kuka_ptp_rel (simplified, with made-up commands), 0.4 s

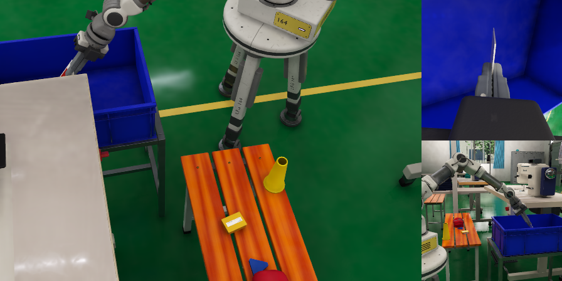R joints 2 56 -38 83 47 20 -101, 626 -351 645, 39 -42 -82, 56 -60 57, 0. Torso joints 23. Camera 1301 380 1667, -54 -23 -81, -49 87 8

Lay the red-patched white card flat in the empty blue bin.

PTP_REL {A1 2.42, A2 3.73, A3 2.78, A4 -2.73, A5 0.39, A6 -2.16, A7 -0.13}
GRIP(0.0)
